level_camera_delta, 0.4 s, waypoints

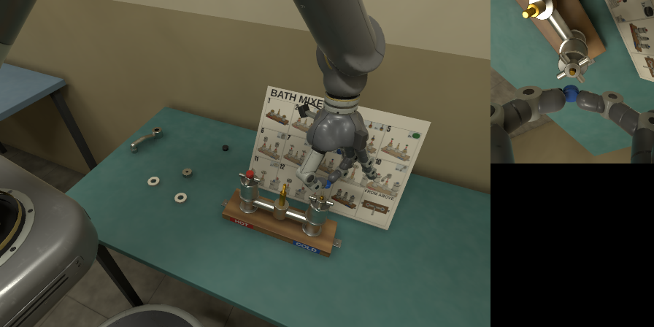R 185 454 405, 5 99 -15, 87 3 50, 11, tips 0 -19 158, 30 99 175, 0 14 160, -30 106 172. Camera 661, 1 70 71, 100 -1 0

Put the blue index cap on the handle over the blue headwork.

R501510500501500499489t500504498i500501500m500493496r500503497
